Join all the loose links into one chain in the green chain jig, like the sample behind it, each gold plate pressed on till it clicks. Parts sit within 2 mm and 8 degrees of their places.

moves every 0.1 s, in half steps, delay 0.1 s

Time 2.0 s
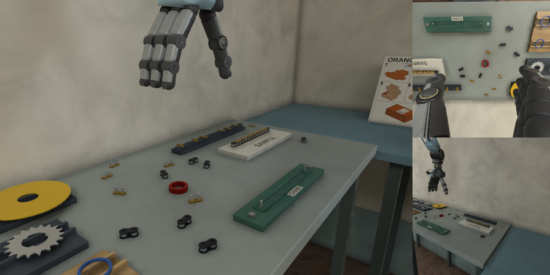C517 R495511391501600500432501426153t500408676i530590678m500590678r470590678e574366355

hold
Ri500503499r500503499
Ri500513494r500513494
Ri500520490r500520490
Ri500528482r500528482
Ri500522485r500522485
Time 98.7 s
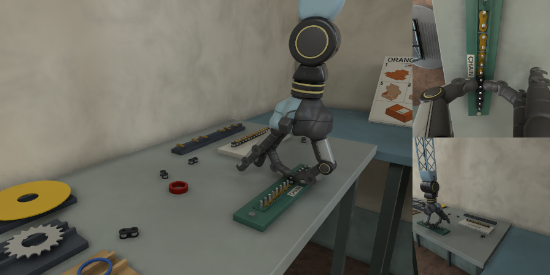C517 R546567393495600505423493563012t500480659i530610668m500515660r470603673e562383377

R499476498t500497499i500511491m500505500r500513491
R491460495500502500500i500508493r500513490
R458462478500510500500i500505496r500510492
R419478458500518500500i500505496
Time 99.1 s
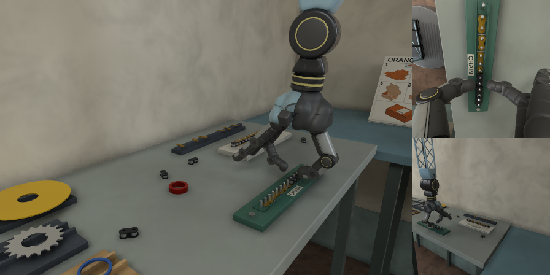C517 R545561392494600505424493564022t500476658i530619662m500521660r470620661e565378372

R389492444499524498500i500505496r500503497e436502439
R382498439499526498500e434510443
R383500441499528498500r500501499
R381500437498528501500r500504497
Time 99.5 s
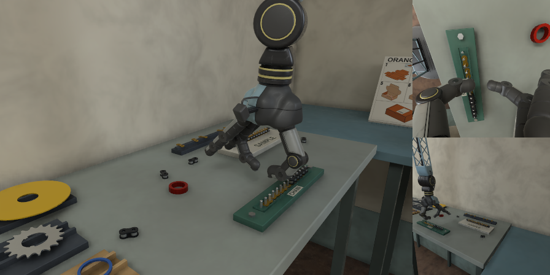C517 R523559381496600505436494577023t500476657i530624658m500522660r470622660e552380359

R377500436498528501500
R380500436500528500500r500502498
R378500437500528500500
R378500437498528501500
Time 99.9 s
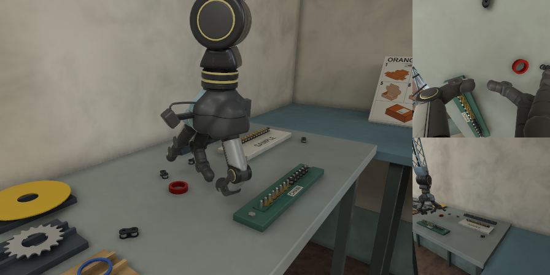C517 R498559368498600505453494588023t500476658i530625657m500522660r470625657e539384345

R386500441498526501500
R396500446498524501500
R413504455501520502500
R435510465501514502500
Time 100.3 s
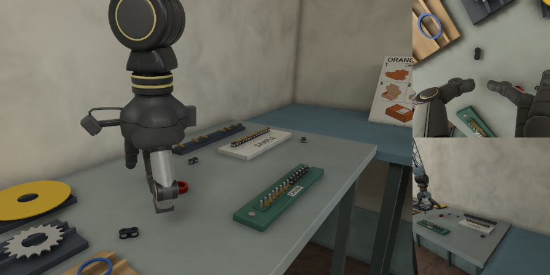C517 R475559356499600505471495595023t500476658i530625657m500522660r470625657e529390333

R465516482501508502500
R486522496
R498516501498500501500
R500506500
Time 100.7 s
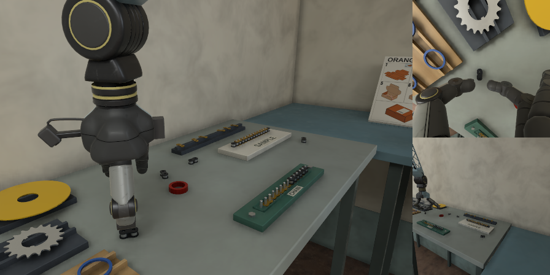C517 R468563352499600506476494597023t500476658i530625657m500522660r470625657e525395331

hold
hold
R500510500
R501518502
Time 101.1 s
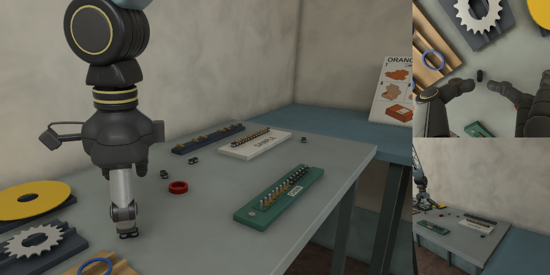C517 R468563352499600505475495597023t500476658i530625657m500522660r470625657e524395331

R503528500
R500528500t500502501m500498500
R500524500t500505501m500495500
R500518500t500505500m500495500
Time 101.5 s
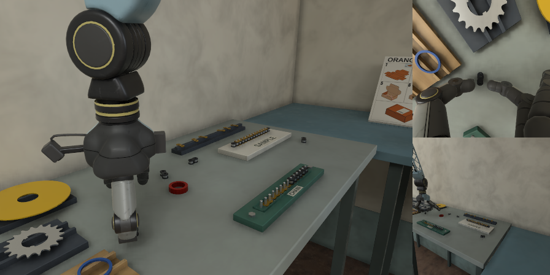C517 R468569352499600505475495597021t500477658i530625657m500521660r470625657e521399332

Rt500505500m500495500
Rt500504500m500495500
Rm500495500
Rt500504500m500495500
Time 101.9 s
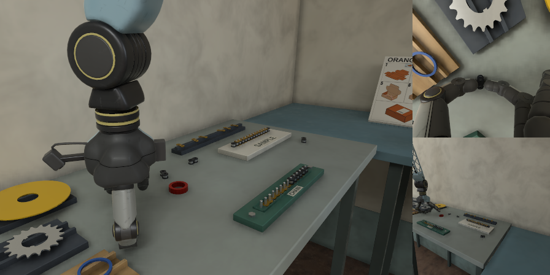C517 R469571352499600505475495597010t500482658i530625657m500515660r470625657e521399332

Rt500504499m500495499
Rt500500499m500499499
Rt500501498i500498501m500496497r500498501
Rt500503497i500495504m500493496r500494505
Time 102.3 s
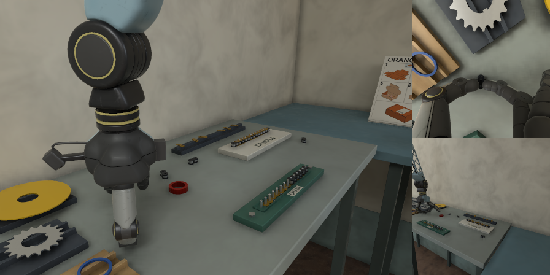C517 R469570352499600505475495597007t500483659i530625657m500513661r470625657e521399332

R501496502t500505497i500493506m500492496r500493506
R501478502i500492506r500492506
R508458504500498500500i500492506m500492496r500492506e528468506
R534446516500492500500i500492506r500492506
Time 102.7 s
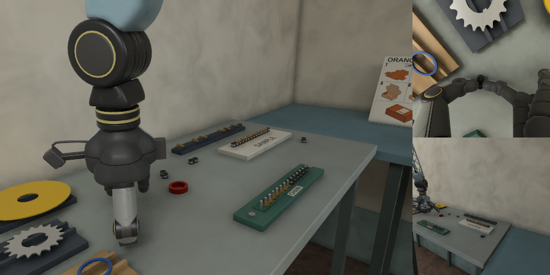C517 R469568352499600505475495597007t500482658i530616664m500512660r470616664e523396332

R565446535500484500500i500492505r500492505
R595466549497478500500i500492505r500492505
R611486556497474500500i500492505r500492505
R621500561497472497500i500492505r500492505
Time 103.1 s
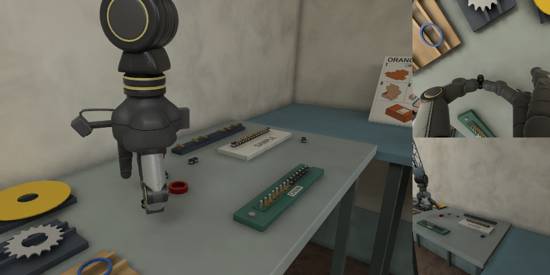C517 R483559360498600504464495593007t500482658i530607670m500512660r470607670e536386342

R621500561497470497500i500492505r500492505
R621500561497470497500i500493504r500493504
R621500561497472497500
R618500561499472498500
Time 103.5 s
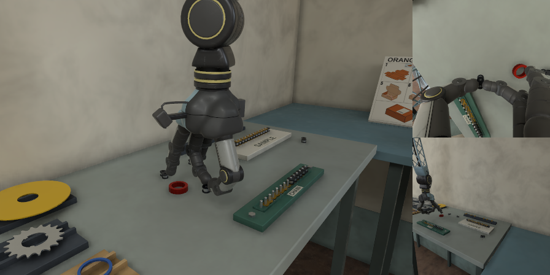C517 R508559372498600502444497583007t500482658i530598675m500512660r470598675e548381357

R617500559499474498500
R611500556497474497500
R602500551497476497500
R587500545499480496500
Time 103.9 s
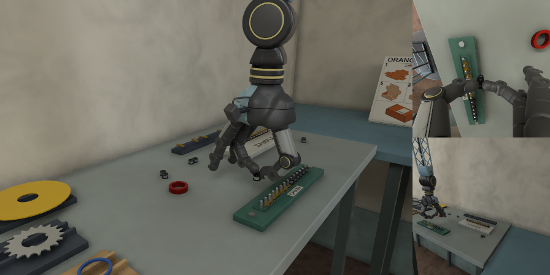C517 R531559384499600501429499571007t500482658i530597676m500512660r470597676e562379370

R569500536500484497500
R543508521500490497500
R522514511
R505514503
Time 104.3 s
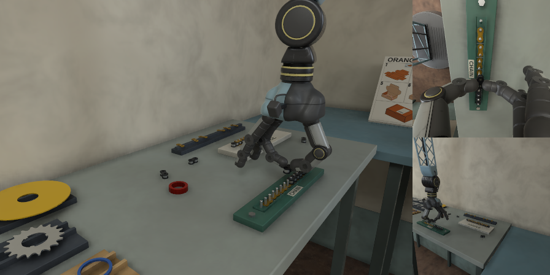C517 R544560390500600500423500563007t500482658i530597676m500512660r470597676e567379376

R500506500500500500500
hold
hold
R494500492
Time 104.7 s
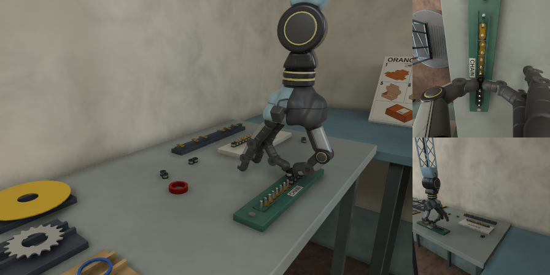C517 R544561391500600500423500563007t500482658i530597676m500512660r470597676e567380376

R486502483
R483502480
R485504481
R491506489
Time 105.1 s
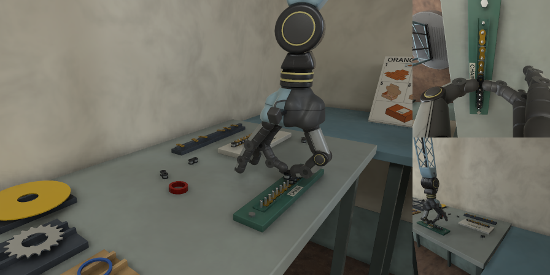C517 R542562388500600500423500563007t500482658i530597676m500512660r470597676e563380374

R496506495
R500506500
R501506502
R501506502
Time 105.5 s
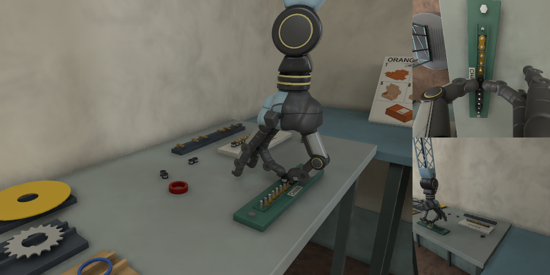C517 R541563387500600500423500563007t500482658i530597676m500512660r470597676e562381374

R500508500
hold
hold
hold
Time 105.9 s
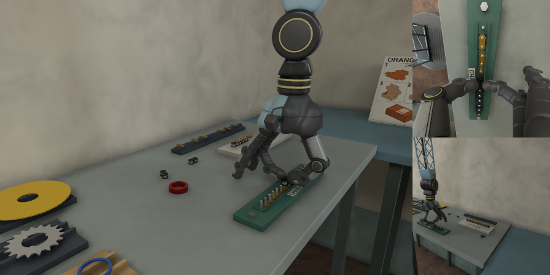C517 R541564387500600500423500563007t500482658i530597676m500512660r470597676e561382374

hold
R502510499505500506500t500503498m500496498
R502516499509500511500t500501500m500499500
R502512499508500509500t500499500m500501500
hold
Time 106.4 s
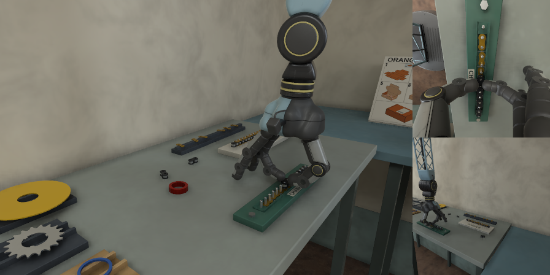C517 R541566387495600504423494563007t500482659i530597676m500512660r470597676e557383372

Rt500498500m500502500
Rt500497500i500508496m500504500r500508496
Rt500494500i500516491m500507500r500516491
R500494500i500516490m500508500r500521487
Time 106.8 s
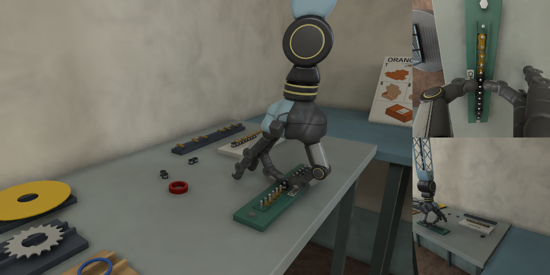C517 R541567387495600504423493563011t500480659i530601674m500515660r470601674e557383372

R500476500i500512491r500517488
R493460504500496500500i500506495m500503500r500511491
R459462513500478500500i500507494r500508493
R421476527500460500500r500505496
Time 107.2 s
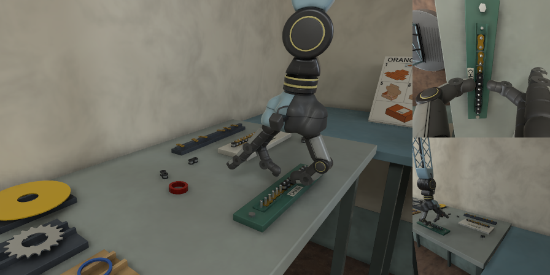C517 R540561387494600505421493561022t500476658i530611668m500521660r470619662e562379370

R390490539499446498500r500505496e513520547
R379498542499442498500e507536562
R375500543500440500500r500502498e502546568
R374500542500440500500i500507494e496552568
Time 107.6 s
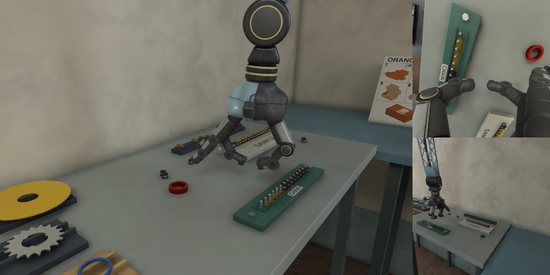C517 R517559395495600502404494527023t500476658i530612667m500521660r470623659e563385381

R372498543500440500500
R375500543500440500500r500503497
R385500540500444503500
R397502536500450503500
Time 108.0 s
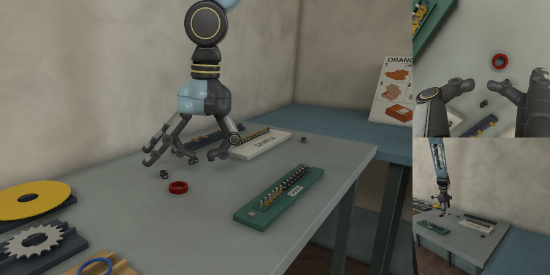C517 R491559403496600499401496484023t500476658i530613667m500521660r470622659e561398394

R418506529501460502500
R438512520501470502500
R466518510501484502500
R487520503501494502500
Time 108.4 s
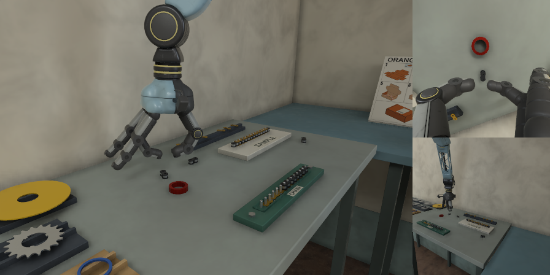C517 R475561408496600498409495458023t500476658i530613666m500522660r470622659e556408400

R498514501
R500506500
hold
hold
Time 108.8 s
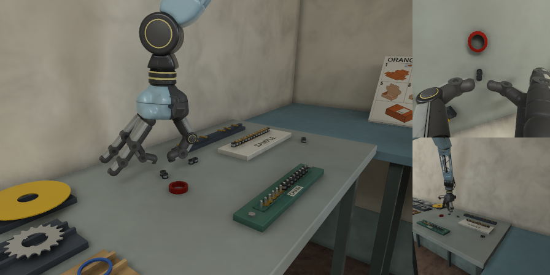C517 R475563409496600498410495457023t500476658i530613666m500522660r470622659e555409400

R502508499
R503518497
R503528497500502500500
R502530499t500502500i500511490m500498500r500502498
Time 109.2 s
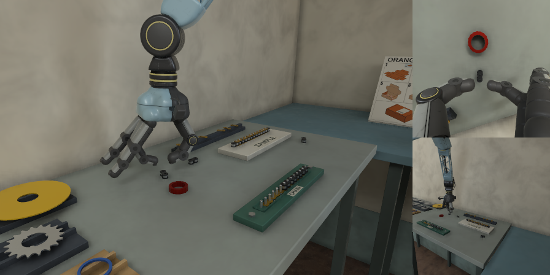C517 R475566408496600498410495457023t500476658i530613666m500522660r470622659e554410401

R501526502t500506500m500495500
R501516502m500495500
R500508500m500495500r500503497
Rt500504500m500495500
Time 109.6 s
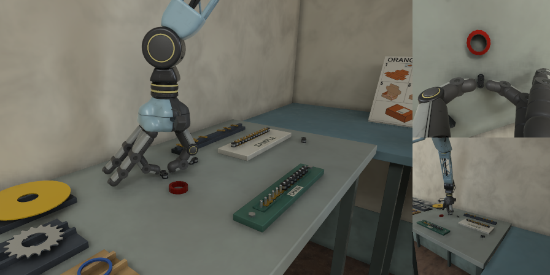C517 R475570409496600498409495458014t500480658i530618662m500517660r470621660e552413401

Rm500495500
Rt500504499m500495500
Rt500504499m500495500
Rt500500499m500498499
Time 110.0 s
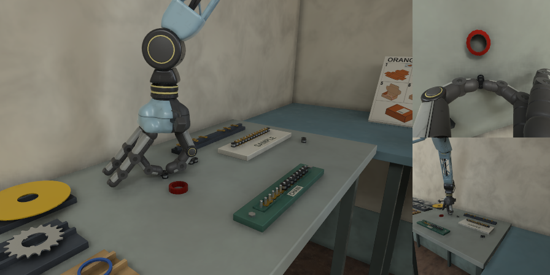C517 R475570408495600498409495458007t500483659i530619662m500513661r470621660e552413401

Rt500502498i500504496m500495497r500502498
Rt500504497i500501500m500493495r500498501
R500496500t500505497i500496503m500492495r500494505
R500480500t500506497i500494505m500491495r500493505
